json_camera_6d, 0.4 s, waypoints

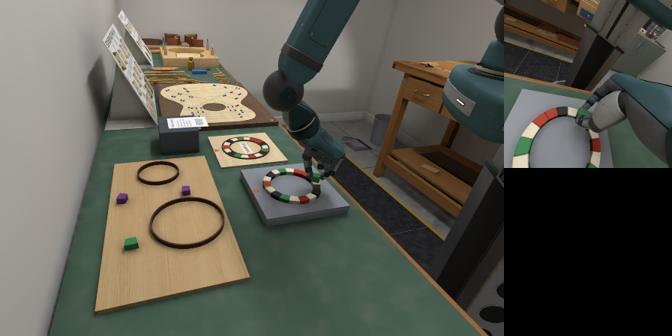R 153 15 703, -9 72 69, 98 17 -5, 6, tips 15 31 124, 16 59 125, 7 44 64. Base. Camera 429, 6 -86 -51
{"arm": {"position": [0.153, 0.015, 0.703], "rotation": [0.157, -0.676, 0.720, 0.984, 0.172, -0.053], "gripper": 0.006, "thumb": [0.015, 0.031, 0.124], "index": [0.016, 0.059, 0.125], "middle": [0.007, 0.044, 0.064]}, "base": [0.000, 0.000, 0.000]}

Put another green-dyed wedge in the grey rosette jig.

{"arm": {"position": [0.160, 0.025, 0.706], "rotation": [0.090, -0.664, 0.742, 0.994, 0.103, -0.028], "gripper": 0.000, "thumb": [0.016, 0.038, 0.122], "index": [0.017, 0.052, 0.123], "middle": [0.006, 0.044, 0.064]}, "base": [0.000, 0.000, 0.000]}
